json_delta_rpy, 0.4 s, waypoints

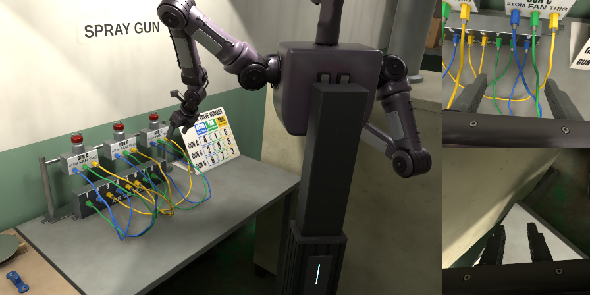R 354 -173 215, 45 6 -89, -89 12 -44, 28. L 290 481 302, 35 36 -87, 71 -71 0, 75. Base. Camera -1105 417 846, 91 -8 -40, -7 -100 3

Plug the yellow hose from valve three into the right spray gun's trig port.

{"right": {"position": {"x": 0.8, "y": 0.0, "z": -0.2}}, "left": {"position": {"x": -7.9, "y": 0.2, "z": 1.1}, "rotation": {"roll": -0.1, "pitch": 0.1, "yaw": -0.1}}, "base": {"forward": 0.1, "left": 0.0, "turn_left": 0.0}}
